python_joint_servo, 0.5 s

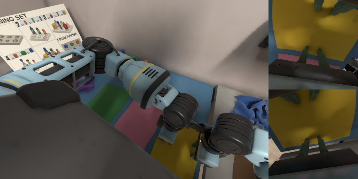R joints 103 30 -93 119 71 -87 -8, 393 -87 -1, 1 0 -100, 99 13 1, 29. L joints 107 20 -98 114 74 -83 13, 383 30 -5, 0 -1 -100, -99 -13 0, 31. Torso joints 369. Base. Head 36 52. Camera 188 44 483, 50 36 -79, 59 -81 0
right.servo_j([1.796, 0.524, -1.618, 2.072, 1.247, -1.527, -0.141])
right.gripper.move(0.029)
left.servo_j([1.866, 0.350, -1.708, 1.993, 1.285, -1.456, 0.235])
left.gripper.move(0.031)
torso.move(0.369)
base.move(0.000, 0.000, 0.000)
head.move(0.629, 0.908)

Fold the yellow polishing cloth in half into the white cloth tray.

right.servo_j([1.789, 0.522, -1.622, 2.066, 1.238, -1.521, -0.144])
left.servo_j([1.860, 0.350, -1.712, 1.987, 1.278, -1.452, 0.231])
left.gripper.move(0.028)
head.move(0.627, 0.908)
